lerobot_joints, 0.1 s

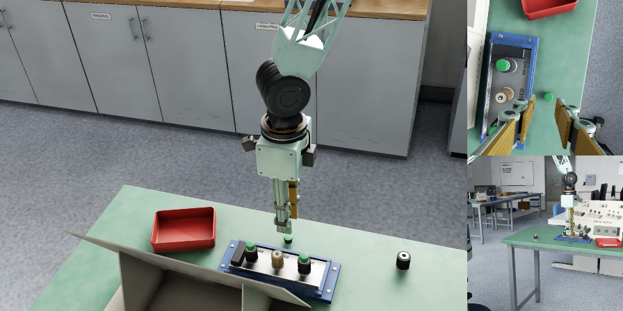R joints -32 50 105 0 24 32, 687 404 90, 1 1 -100, 0 -100 -1, 37. Torso joints 224. Camera 434 1161 921, 34 -70 -63, -93 -35 -11
{"j1.pos": -31.6, "j2.pos": 50.1, "j3.pos": 104.9, "j4.pos": 0.1, "j5.pos": 24.3, "j6.pos": 31.8, "grip.pos": 21, "t1.pos": 223.8}

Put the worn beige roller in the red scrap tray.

{"j1.pos": -34.0, "j2.pos": 49.9, "j3.pos": 101.5, "j4.pos": -0.2, "j5.pos": 28.4, "j6.pos": 34.3, "grip.pos": 23, "t1.pos": 223.6}
